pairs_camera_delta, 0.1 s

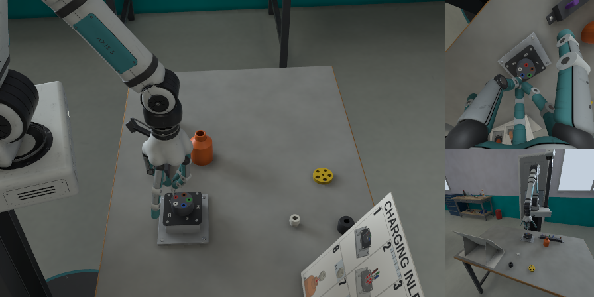R -113 73 1219, 3 73 69, 100 -3 0, 2, tips 0 -8 145, 93 -31 144, 6 7 146, -6 8 146, -93 -31 144. Base. Camera 1035, -3 -73 -69

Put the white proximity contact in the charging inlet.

position x=+0 y=+1 z=+1 rotation rx=-0.2 ry=+0.3 rz=-0.3 grip=+1 thumb thumb_x=+0 thumb_y=+19 thumb_z=-13 index index_x=+0 index_y=+0 index_z=+0 middle middle_x=-11 middle_y=-15 middle_z=-11 ring ring_x=+11 ring_y=-14 ring_z=-12 little little_x=+0 little_y=+0 little_z=+0 | base forward=+0 left=+0 turn_left=+0.0
